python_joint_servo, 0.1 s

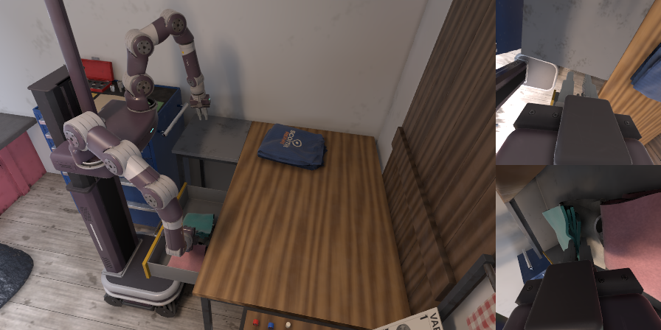R joints 19 108 -1 75 -107 -51 88, 362 -116 738, 0 78 -62, -1 -62 -78, 10. L joints 47 12 44 113 112 -2 -60, 259 417 1011, 8 14 -99, 98 16 10, 20. Torso joints 856. Base. Camera 726 -943 1865, -12 76 -64, 98 19 3
right.servo_j([0.326, 1.892, -0.025, 1.310, -1.868, -0.888, 1.532])
right.gripper.move(0.010)
left.servo_j([0.827, 0.215, 0.775, 1.977, 1.958, -0.042, -1.047])
left.gripper.move(0.020)
torso.move(0.856)
base.move(0.000, 0.000, 0.000)

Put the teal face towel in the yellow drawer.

right.servo_j([0.326, 1.893, -0.025, 1.309, -1.868, -0.889, 1.533])
right.gripper.move(0.005)
